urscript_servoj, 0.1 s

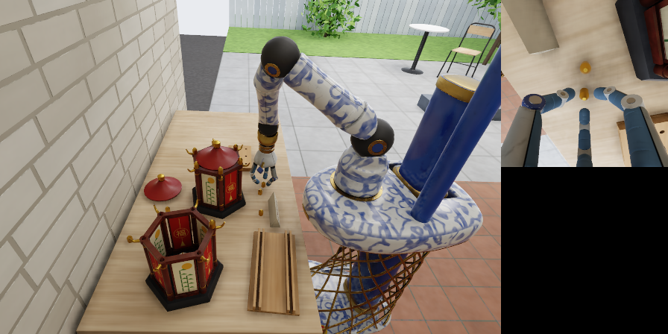R joints 13 50 -38 129 75 28 -57, 293 -250 36, -1 -1 -100, 58 -82 0, 34, tips 0 -25 147, 22 12 147, -21 12 147. Torso joints 591. Base. Camera 523 616 765, -16 -79 -60, -99 16 4
servoj([0.2200, 0.8722, -0.6578, 2.2466, 1.3069, 0.4943, -0.9971])
rq_move(194)
set_thumb([0.000, -0.025, 0.147])
set_index([0.022, 0.012, 0.147])
set_middle([-0.021, 0.012, 0.147])
set_torso([0.591])
set_base([0.000, 0.000, 0.0000])

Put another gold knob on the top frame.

servoj([0.2604, 0.9098, -0.6058, 2.2312, 1.3763, 0.4648, -1.0595])
rq_move(195)
set_thumb([0.000, -0.024, 0.147])
set_base([0.000, 0.000, -0.0001])
